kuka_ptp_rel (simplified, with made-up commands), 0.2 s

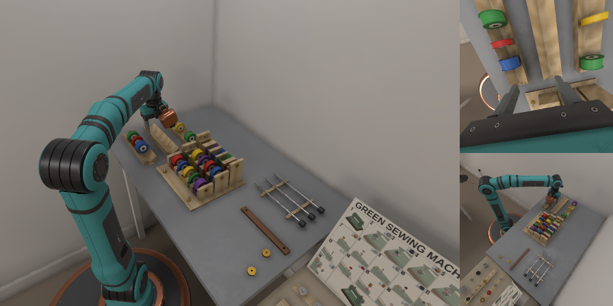R joints -70 -8 105 -1 83 138, 237 486 140, 1 0 -100, 92 38 1, 72. Camera 246 -585 811, 24 76 -61, 96 -26 6

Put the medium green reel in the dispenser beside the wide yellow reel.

PTP_REL {A1 -4.26, A2 1.97, A3 -0.93, A4 -0.02, A5 -1.03, A6 4.27}
